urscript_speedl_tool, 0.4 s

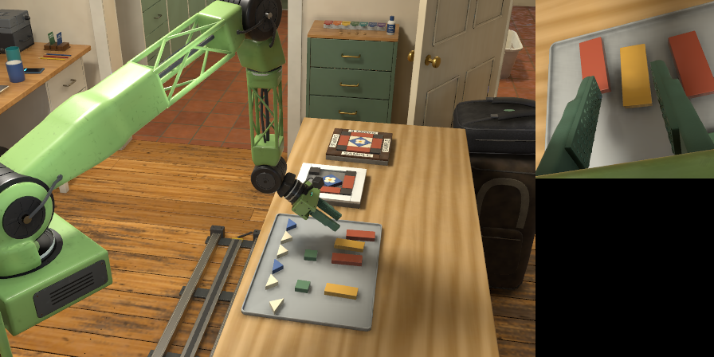R 186 987 1500, 79 59 -15, -19 0 -98, 45. Base. Camera 1886, -1 49 87, 100 1 0

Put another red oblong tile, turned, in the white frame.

speedl(in_tool([-0.025, 0.152, 0.070, 0.00, 0.00, -0.01]), a=5)
rq_move(144)
set_base([0.000, 0.000, 0.000])
